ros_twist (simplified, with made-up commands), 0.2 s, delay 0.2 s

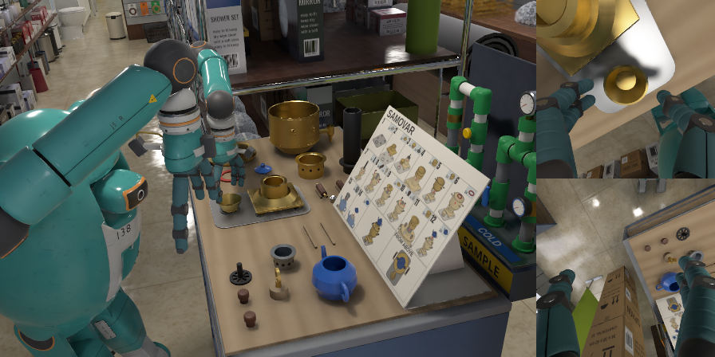R 410 -298 314, 0 0 -100, 0 100 0, 126, tips 0 -75 146, 12 74 147, -12 74 147. L 332 212 77, -1 -1 -100, -31 -95 1, 79, tips 0 49 146, 12 -47 147, -12 -47 147. Base. Camera 644 -956 727, -15 87 -46, 99 14 -7

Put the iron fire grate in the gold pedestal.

right_twist: {linear: {x: 0.000, y: 0.000, z: 0.000}, angular: {x: 0.00, y: 0.00, z: 0.00}}
right_gripper: {position: 0.126}
right_thumb: {thumb_x: 0.000, thumb_y: 0.000, thumb_z: 0.000}
right_index: {index_x: 0.000, index_y: 0.000, index_z: 0.000}
right_middle: {middle_x: 0.000, middle_y: 0.000, middle_z: 0.000}
left_twist: {linear: {x: 0.000, y: 0.000, z: 0.000}, angular: {x: 0.00, y: 0.00, z: 0.00}}
left_gripper: {position: 0.080}
left_thumb: {thumb_x: 0.000, thumb_y: 0.000, thumb_z: 0.000}
left_index: {index_x: 0.000, index_y: 0.000, index_z: 0.000}
left_middle: {middle_x: 0.000, middle_y: 0.000, middle_z: 0.000}
cmd_vel: {linear: {x: 0.000, y: 0.000}, angular: {z: 0.00}}
